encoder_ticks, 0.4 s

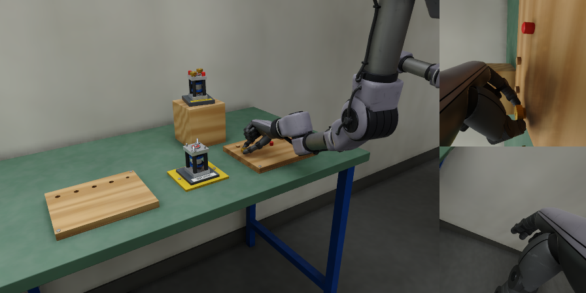R joints 20 0 75 163 55 -172, 612 -204 945, 4 -22 -97, 99 -12 7, 96, tips 15 -12 123, 26 105 124, 5 106 125, -16 106 122, -40 102 103. L joints 0 0 64 -86 -31 45, 500 344 891, 20 74 -64, -98 14 -15, 11, tips 16 -28 124, 22 -62 125, 5 -45 63, -12 -42 56, -28 -40 51. Torso joints 644. Base. Camera -517 721 1365, 88 -25 -40, -28 -96 -3
2275,2048,2901,3900,2679,88,96,15,-12,123,26,105,124,5,106,125,-16,106,122,-40,102,103,2043,2045,2773,1070,1699,2560,11,16,-28,124,22,-62,125,5,-45,63,-12,-42,56,-28,-40,51,644,0,0,2048

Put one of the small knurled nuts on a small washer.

2275,2048,2901,3900,2679,88,96,15,-12,123,26,105,124,5,106,125,-16,106,122,-40,102,103,2045,2047,2765,1062,1702,2572,0,18,-41,121,21,-50,121,5,-45,63,-12,-43,56,-27,-40,51,644,0,0,2048
